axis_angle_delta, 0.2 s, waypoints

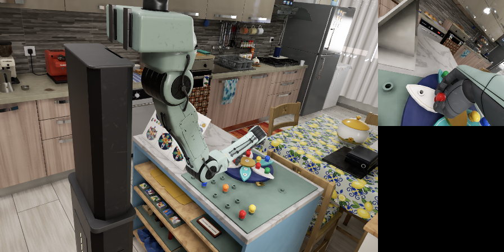R 658 194 59, 2 5 -100, 46 89 5, 14, tips 19 37 149, 31 70 151, 8 70 150, -13 50 72. Base. Camera -307 -632 812, 55 72 -43, 82 -56 11

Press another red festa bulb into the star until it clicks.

position: 0.0 0.0 0.2; gripper: 1.5; thumb: 0.0 0.0 0.0; index: 0.0 0.0 0.0; middle: 0.0 0.1 0.0; ring: 0.0 0.0 0.1
base: 0.0 0.0 0.0
